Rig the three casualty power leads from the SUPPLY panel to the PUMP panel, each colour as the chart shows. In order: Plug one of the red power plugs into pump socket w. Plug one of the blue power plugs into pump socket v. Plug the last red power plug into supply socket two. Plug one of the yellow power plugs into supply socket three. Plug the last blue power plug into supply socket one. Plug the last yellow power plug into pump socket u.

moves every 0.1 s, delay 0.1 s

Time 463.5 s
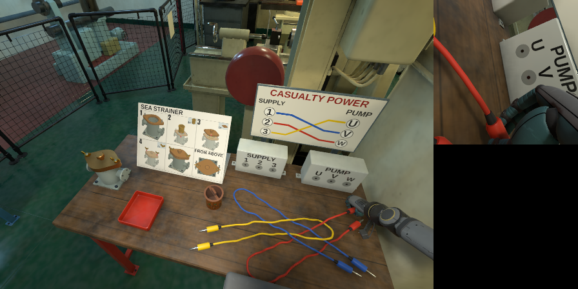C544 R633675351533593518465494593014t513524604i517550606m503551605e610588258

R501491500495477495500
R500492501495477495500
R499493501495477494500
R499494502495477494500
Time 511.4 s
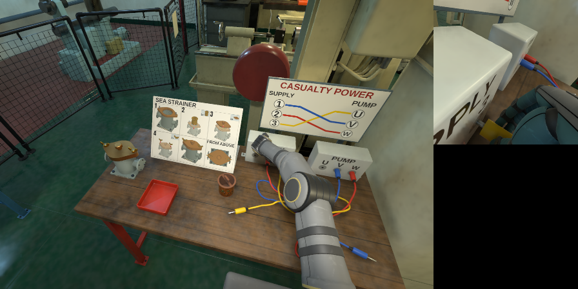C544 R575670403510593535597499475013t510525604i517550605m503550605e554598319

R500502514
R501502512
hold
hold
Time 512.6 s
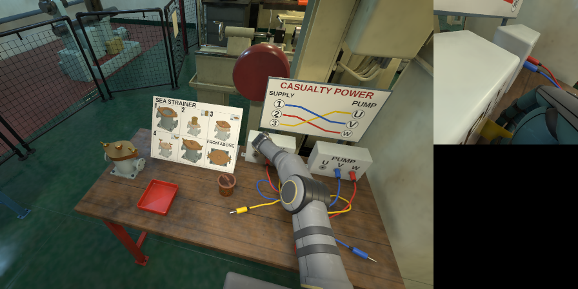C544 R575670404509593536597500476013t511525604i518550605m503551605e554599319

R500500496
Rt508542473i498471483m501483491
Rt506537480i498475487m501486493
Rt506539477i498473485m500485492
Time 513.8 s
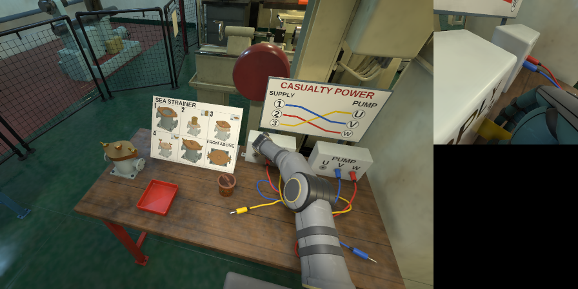C544 R575669403509593536597500476018t513522604i519553605m504553606e555597318

R500493497t500493500i499508500m500508500
R500489495t500489500i499513500m500513500
R501480486499498499500t500486500i499517500m499516500
R505470474498496498500t500488500i500514500m499514500
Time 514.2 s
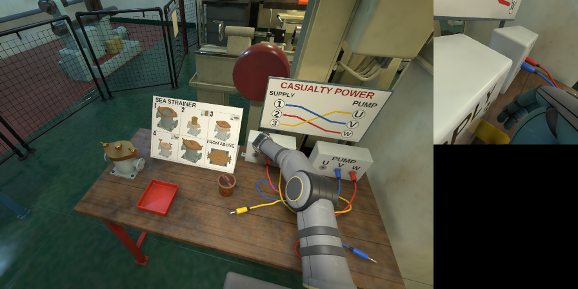C544 R575666401509593536597500477039t513513604i518564605m504565605e555593317

R511467460496491495500i500509500
R518474449494487493500
R524484442492483491500
R528493440492481491500
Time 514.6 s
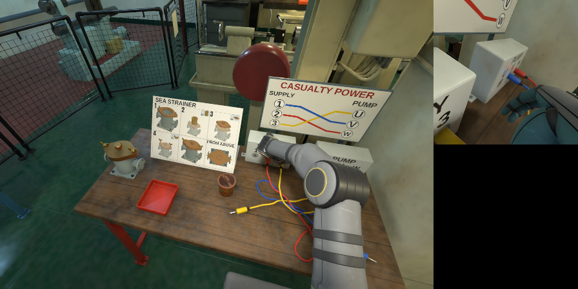C544 R580657387511594533599492490056t513505604i518573605m503573605e560573307

R529498440492480491500
R529500442492480491500
R528502445492480491500
R527503448492480491500
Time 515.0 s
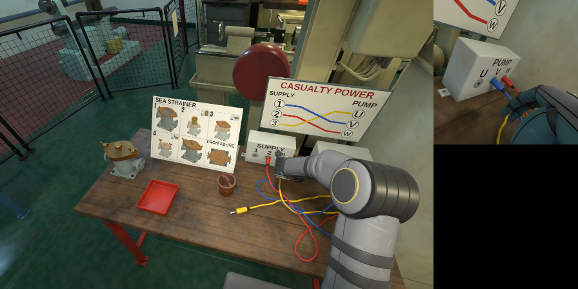C544 R589657369515595529597481513056t513505604i518573605m503574605e561561296

R527504452492480491500
R528504455491480491500
R529505460490480491500
R530505465488481491500
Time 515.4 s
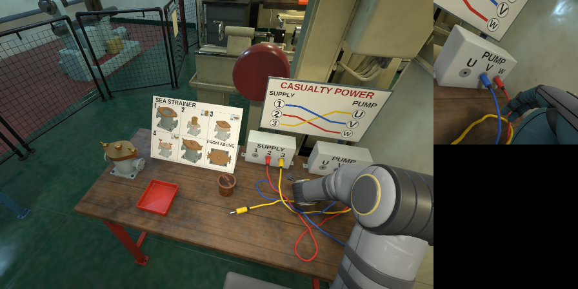C544 R598658354519595523589473537056t513505604i518573605m503574605e562555288

R532505470487482492500
R534505474486483492500
R535505475485484492500
R535506475484485492500
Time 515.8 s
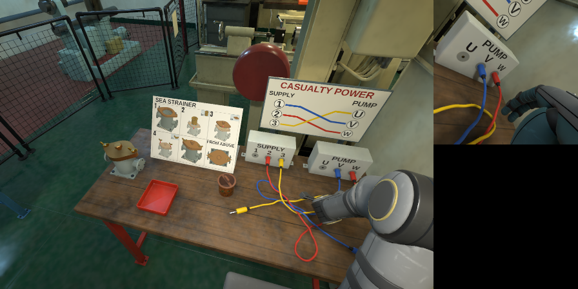C544 R609660344524596513577473558056t513505604i518573605m503574605e565554284

R531507469483486492500
R523509458482487493500
R514512449481488493500
R505517444481489494500
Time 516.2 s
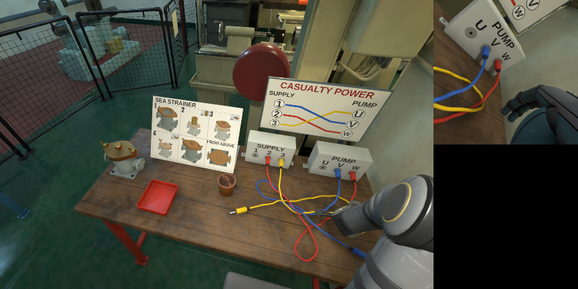C544 R618663331532595498564480574056t513505604i518573605m503574605e568553281

R502520451483491494500
R501521466486493496500
R501517481490496497500
R501510492
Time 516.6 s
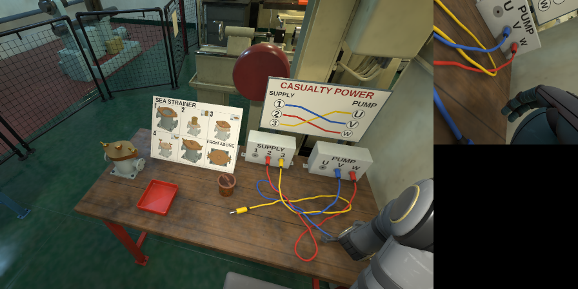C544 R618669318538592486556490582056t513505604i518573605m503574605e570554281

R501505497
R501501499499500500500
hold
hold
R503509499500499500500t500505500i500497500m500497500
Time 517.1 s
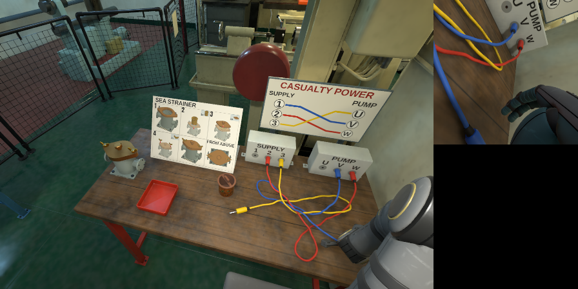C544 R619670317538591484556491582056t513505604i518573605m503574605e570555282

R507518498t500507501i500494500m500495500
R511526496500498500500m500495500
R512528495t500506500i500495500m500495500
R511523496i500495500m500495500e523519508
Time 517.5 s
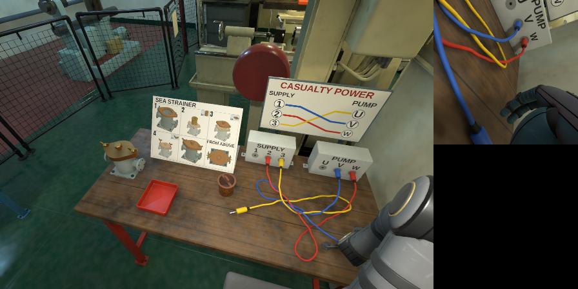C544 R621676316538591484555491583045t513511605i518568605m503569605e576560286

R508517497t500503500i500495500m500495500
R504510498t500504500i500495500m500495500
Ri500495500m500495500
Rt500504500i500495500m500494500
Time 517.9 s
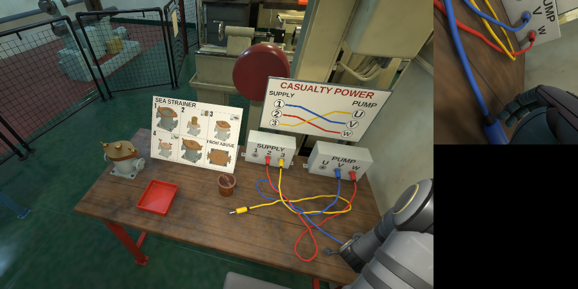C544 R623681315539591484554491583036t512515605i518562605m503563605e580563287

R501501500t501504500i500495500m500494500
Rt501504500i500495500m500494500
Rt501505500i500495500m500494500
Rt501505500i500495500m500494500
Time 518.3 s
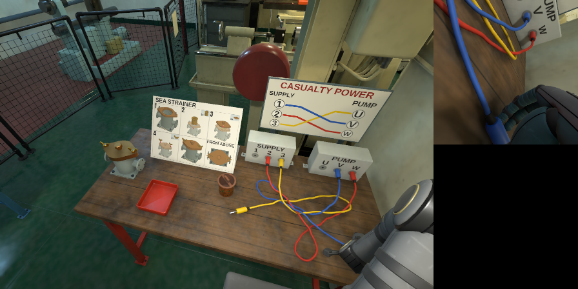C544 R623681315538591484554491583027t512518605i518556605m503556606e581563287

Rt501505500i500495500m500494500
Rt501506500i500495500m500494500
Rt501506500i500495500m500494500
Rt501501500i500495500m500499499
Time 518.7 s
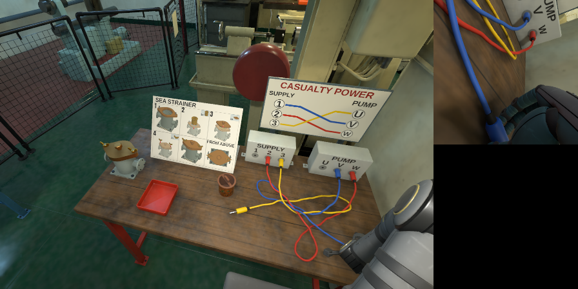C544 R623681315539591484554491583018t511521605i518551606m503550606e581563287

Rt502506499i500497499m500497499
R502496502t502514496i499493497m500496497
R503488503t503521493i499490495m500493497
R510476509501498501500t502519494i499491496m500494497
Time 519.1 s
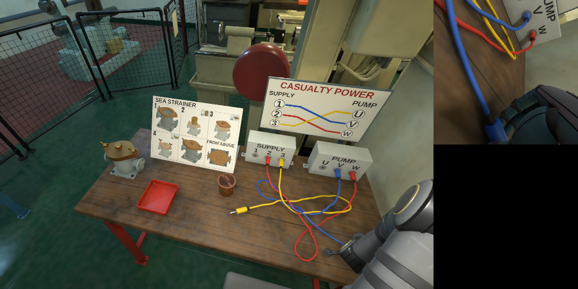C544 R624681315538591484554491583015t512522605i518550605m503549606e580562287

R520463517503493504500t502514496i499493497m501495498
R525452522504489506500t501513496
R523444520505484507500i500492497
R512442517505482507500t501516496i500491497m500494498
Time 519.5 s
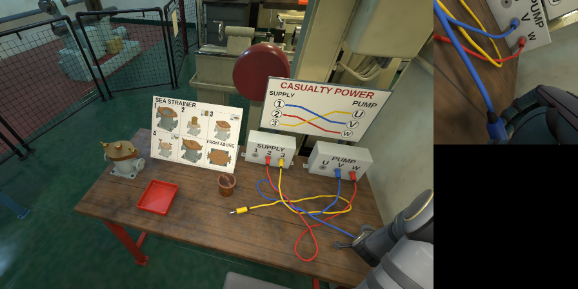C544 R629669321535593491548491587015t512523604i517550605m504550605e577555277

R497444515505480506500t501518495i500490496m500493497
R482452516505480505500t501519494i499489496
R469463521505479504500i499488496
R459475527504477504500e501497469
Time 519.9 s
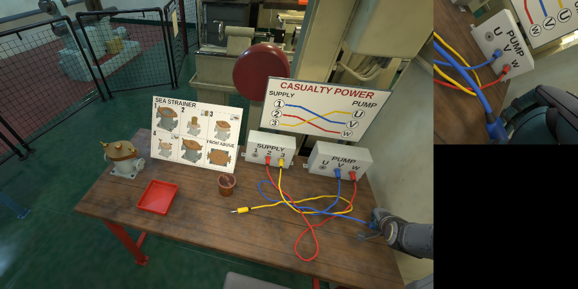C544 R627652327529596503528488595015t512523604i518550605m503550605e573550262

R452485531504476504500e508502477
R448492533504476504500e512505484
R444497533504476504500e513506492
R442499531504475503500t501515496i500492497m500494498e514507498
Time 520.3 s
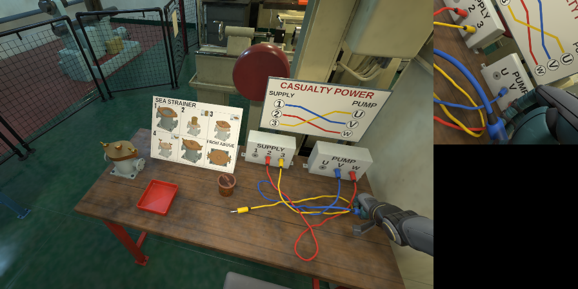C544 R612647337524596514504485599014t512523604i518549605m503550605e575550256

R441500529503475502500t501514496i500493497m500495498e513507502
R441501527502475501500e512507506
R441501526502475501500
R441501525501475500500
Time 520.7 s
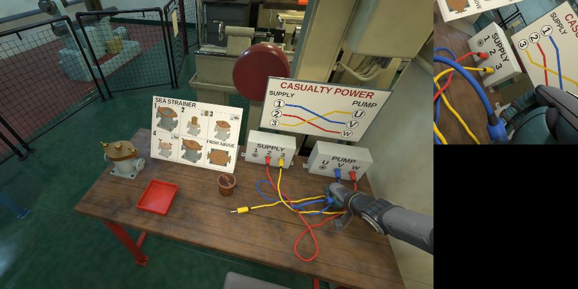C544 R592647346517596522476482595015t511523604i518550605m503550606e579552257

R443501525501476500500
R445501527501476499500
R448501530501476498500
R450500534501476497500
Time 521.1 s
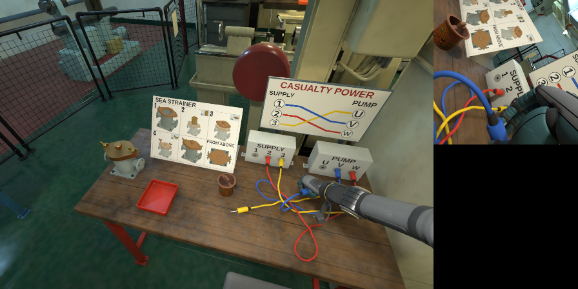C544 R574647355511596527451481585015t511523604i518550605m503550606e581554265

R453500537501476496500m501493497
R455501541501476496500t503516495i499491497m501492496
R458502544502476496500t503518494i499490496
R459505548502476495500t504519494i499489496m500491496
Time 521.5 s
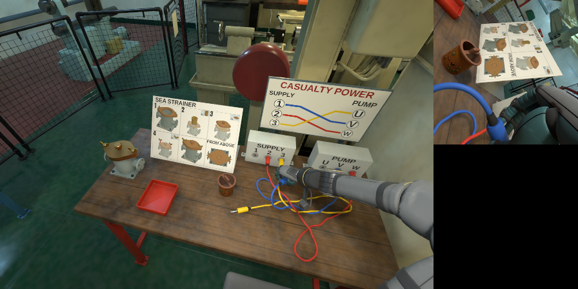C544 R558647367507595531429483568015t510523604i518549605m504550606e578557279

R460509550503476495500i499490496
R462516551504477494500
R468527550505478494500e493542552
R478538546505480494500e494549549
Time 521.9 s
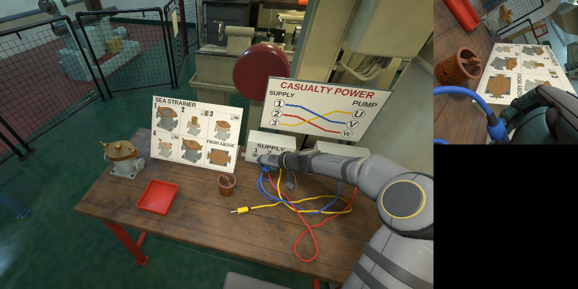C544 R545651384503594535413486546014t510523604i518549605m504550606e574566296

R489548539506481495500e495553544
R497549530505485496500e495551535
R501539520504490497500
R502526511
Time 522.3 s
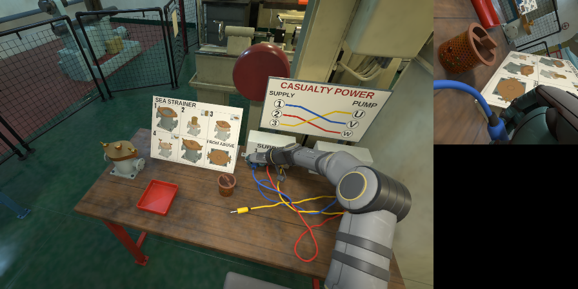C544 R541665396501592540404489527014t510523604i518549605m504550606e572583308

R502513505
hold
Rt504514496i499493498m500493497
Rt504513497
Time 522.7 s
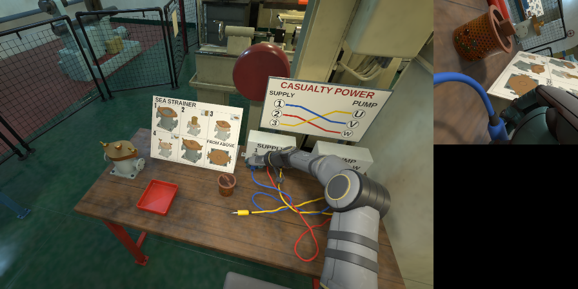C544 R542670398501591541403490524014t511523604i518549605m504550606e572586310

hold
hold
hold
hold
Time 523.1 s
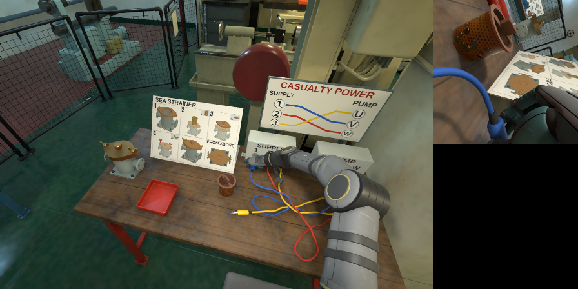C544 R542670398501591541403490524015t512523604i518550605m503550606e572586310

hold
hold
R501496506t501513496
R502493512
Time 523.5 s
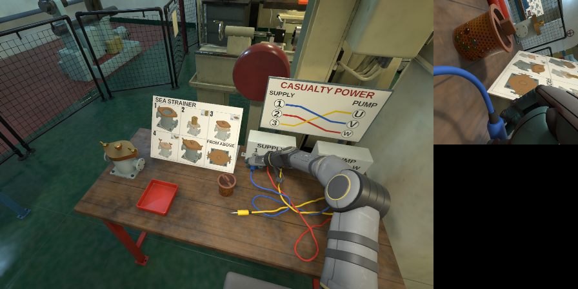C544 R542670399501591541404490524015t513523604i518550605m503550606e572586310

R502493515
R503496513t501514496e489507507
R502498511t501516495i499490496
R503499509t502518495i499489496m501492497
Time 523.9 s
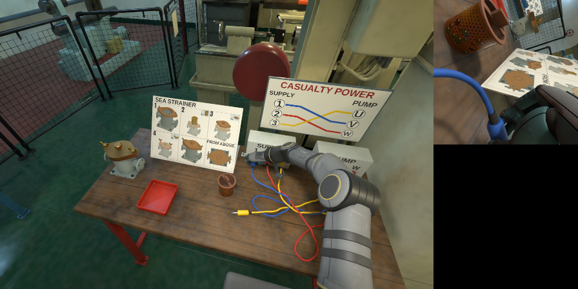C544 R542668403501591541403490524015t511523604i518550605m503550606e569588312

R503500507t502519494m501492496
R504501506t503519494
R503501504501500500500t502513496i500493497m500494497
hold
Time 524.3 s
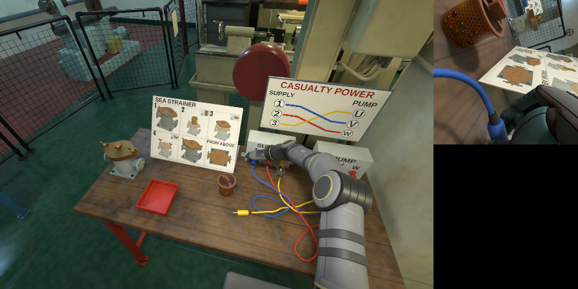C544 R543669405501591541404490524014t511523604i517549605m504550605e568590313

hold
R500500500i500493498
hold
hold
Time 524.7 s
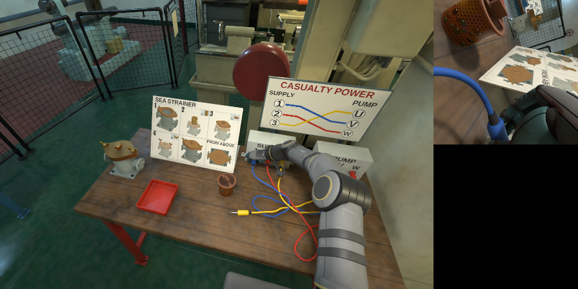C544 R543669405501591542403490524015t511523604i518549605m503550605e568591313

R503501503
R505502505t503523493i499487495m500491496
R505502507t505533485i498480490m501487493
R505500508t506539480i498476487m501485492
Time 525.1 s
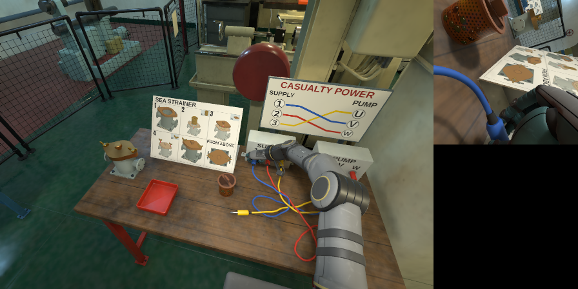C544 R544669407500591542403489524014t512524604i519549605m503550605e568592314

R505500509t506542476i497473484m501483491
R505499508t507545472i497471482m499481490
R506499509t506544471
R507499510
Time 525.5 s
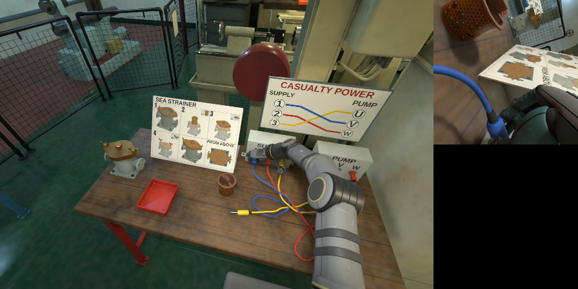C544 R545670408500591541403489523012t513525604i518549605m504550605e567595315

R508499510i498471481
R508498511
R509498512
R509498513
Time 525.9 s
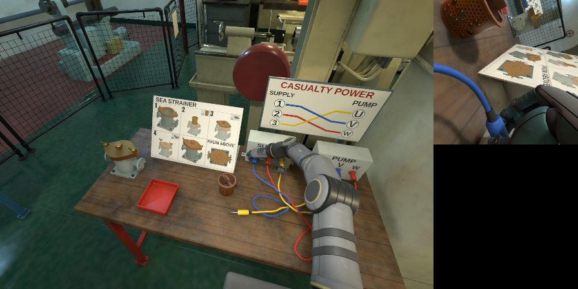C544 R545670410500591541403489523012t514525604i518549605m504550605e566597317

R509498514
R509498515
R508498514
hold
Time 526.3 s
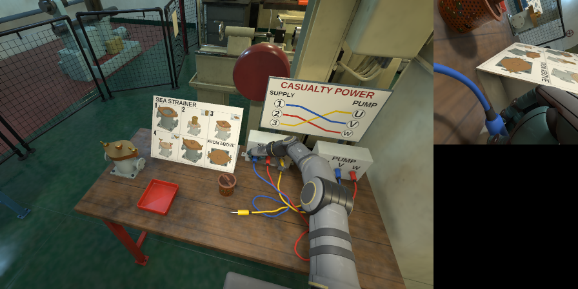C544 R546670412500591541403489523012t515526603i518550605m504551605e565601317

hold
hold
hold
R504498503
R501499499
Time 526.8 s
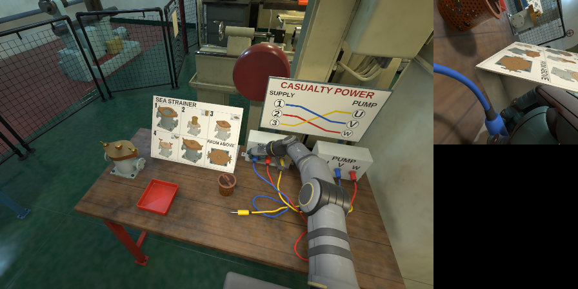C544 R546670412500591541403489523012t515526604i518550605m504551605e565601317

R500499497
R499499496
R499499496t507543471m500481490
hold
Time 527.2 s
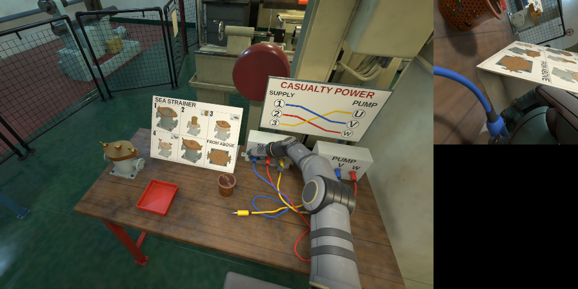C544 R545670411501591542403490524012t513526603i518550605m504551606e565598316

hold
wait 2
R500498498t503525490i499483493m500489496
R500498499t501500500i500499500m500499500
Rt500499500i500501500m500501500
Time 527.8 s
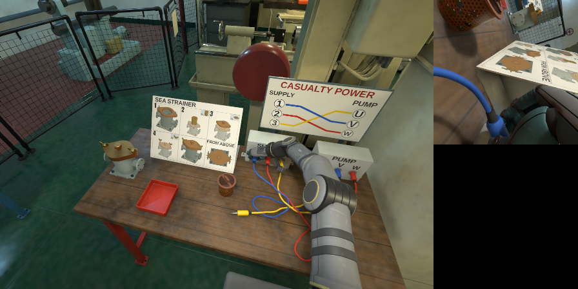C544 R545670411501591542403490524014t513524604i518550605m504551606e565598316

R500497498t500499500i500501500m500502500
Rt500500499i500502499m500502499
R500495498t500499499i500502499m500503499
R500489496t500494500i500509500m500508500
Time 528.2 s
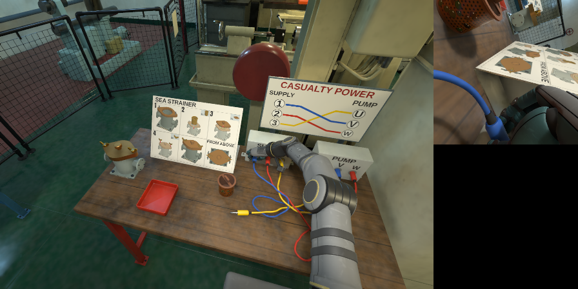C544 R545669411501591542403490524019t513522604i518553605m504554605e565597316

R500481493500501501500t500488500i500514500m500513500
R500467486498504504500t500484501i500518501m500516500
R500455479497509507500i500514500m500514499
R498454469496514510500
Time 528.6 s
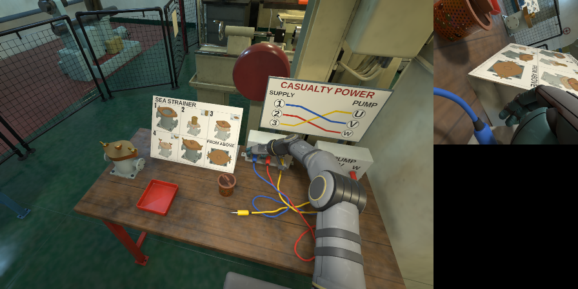C544 R545660407499591541405487528050t512508604i518570606m504570606e567587312

R497462461495518512500
R495475455495520512500
R495485452495521512500
R494493451495522511500
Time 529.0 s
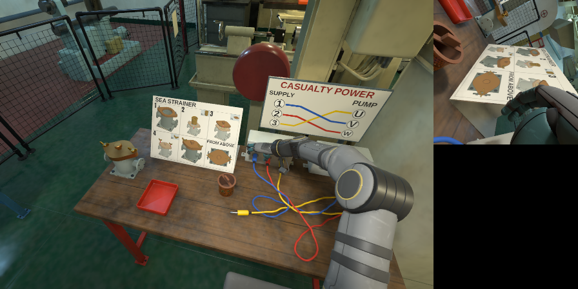C544 R543650394495593537416476548057t512505604i518573605m504574605e571569301

R494497451495522511500
R494501452494523510500
R493503453494522510500e509480468
R493506455493522511500
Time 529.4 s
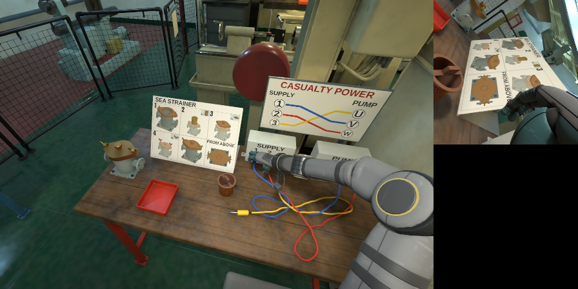C544 R541649379493594534434470569057t512505604i518573605m504574605e576561289

R494507459493522511500
R496508467493522512500
R497508475492521512500
R498510484491520513500
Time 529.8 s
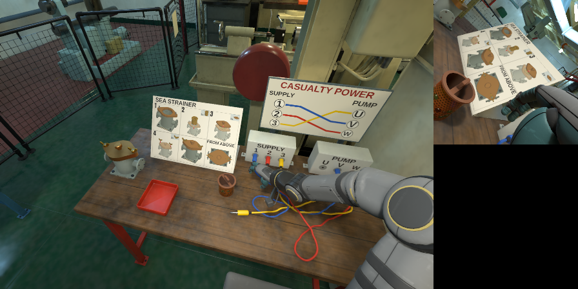C544 R539652367488595529457469585057t512505604i518573605m504574605e570555284

R498512489490519514500
R495517483489518515500
R493524473487517516500
R491530464486515516500
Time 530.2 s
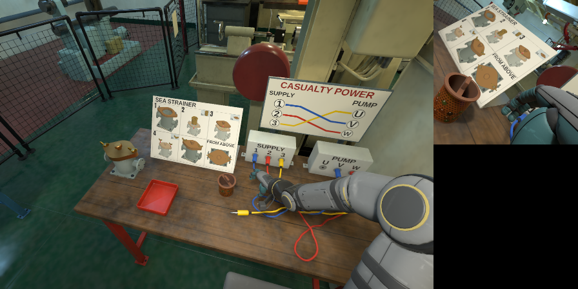C544 R537657361478595521481475595057t512505604i518573605m504574605e568555284

R490535461486514515500
R491532470488511513500
R494526481491508510500
R497515491494504506500
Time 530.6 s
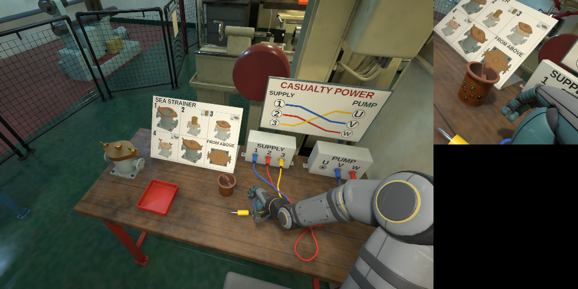C544 R534668350465593512497487599057t512505604i518573605m504574605e571558288

hold
R500502499
hold
hold
R496509502500501500500t500506500i500495500m500495500
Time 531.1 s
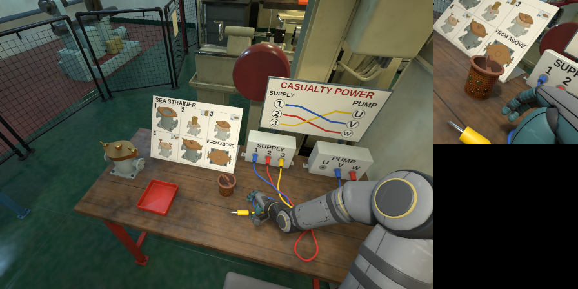C544 R533669349463592509499489599057t512505604i518573605m504574605e572560289

R492518504
R489526505500501499500i500495500
R489528505500501499500t500505500i500495500m500495500
R490524503t500504500i500495500m500495500
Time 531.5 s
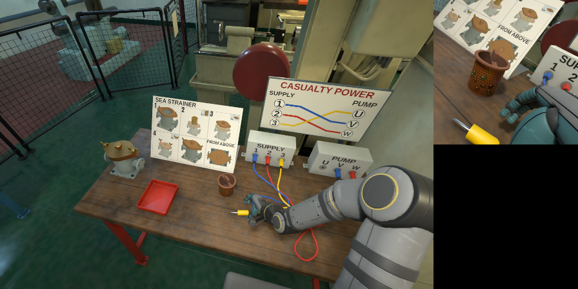C544 R530676350464593510500490599046t513510604i518568605m504569605e571565296

R493518502t500504500i500495500
Rt500504500i500495500m500496500
R499505500t500504500i500495500m500496500
Rt500504500i500495500m500496500
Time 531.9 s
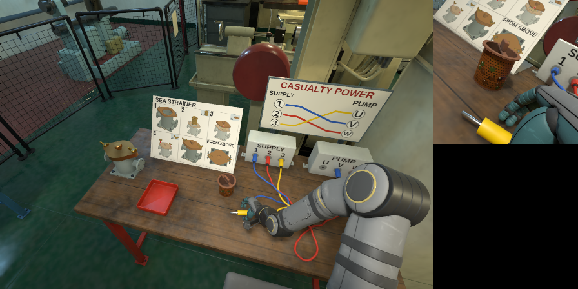C544 R529681351464593510500489599036t513514604i518562605m504563605e570569300

Rt500504500i500495500m500496500
Rt500504500i500495500m499496500
Rt500505500i500495500m499496500
R500501501i500495500m500496500
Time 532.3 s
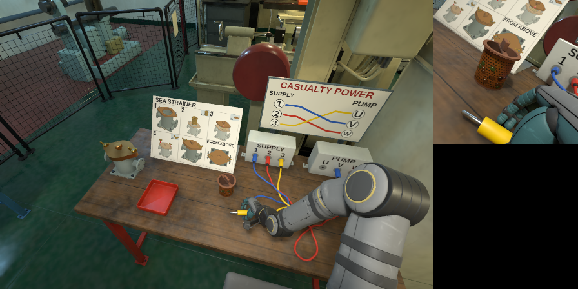C544 R529681351464593510500490599028t513517605i518556605m503559605e570569300

Rt499505500i500495500m500496500
Rt499505500i500495500m500496500
Rt499505500i500495500m500496500
Rt499506500i500494500m500496500
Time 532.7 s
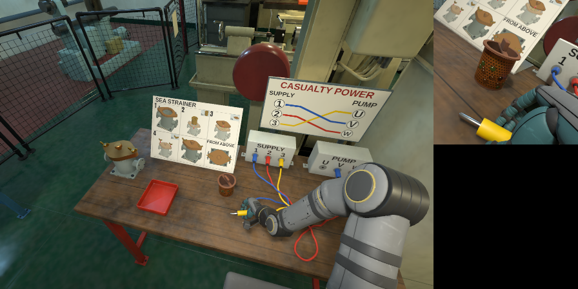C544 R529681351464593510500490599020t514520605i518551606m503554605e570569300

Rt499501499i500499499m500496500
R500496501i500500499m500496500
R500488502m500495500
R500473508t499503500i500498500m500501500
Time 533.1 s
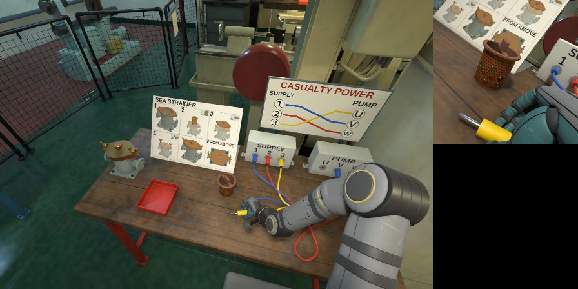C544 R529680351464593510500489599018t513520604i518550605m503550605e570568299

R501457517500501499500t500510498i499494498m500499499
R504444522500503498500t501518496i499490497m500497498
R509437521501506497500t502521494i499487495m501493497
R520440518501509495500
